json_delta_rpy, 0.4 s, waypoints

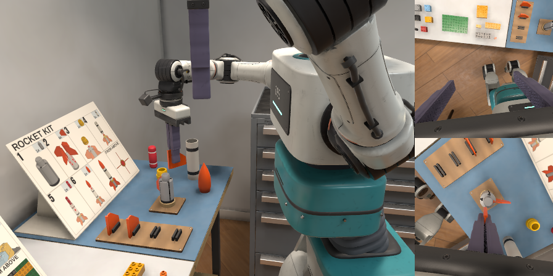R 396 -256 154, 0 0 -100, 56 -83 0, 2. L 301 168 472, 0 0 -100, 0 -100 0, 128. Base. Camera 292 736 590, 0 -93 -35, -100 1 -3

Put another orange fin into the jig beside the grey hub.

{"right": {"position": {"x": -0.5, "y": -6.1, "z": -9.0}, "rotation": {"roll": 0.0, "pitch": 0.0, "yaw": -3.0}, "grip": 0.00}, "left": {"position": {"x": 0.4, "y": 0.0, "z": -0.4}}, "base": {"forward": -0.2, "left": 0.0, "turn_left": 0.0}}
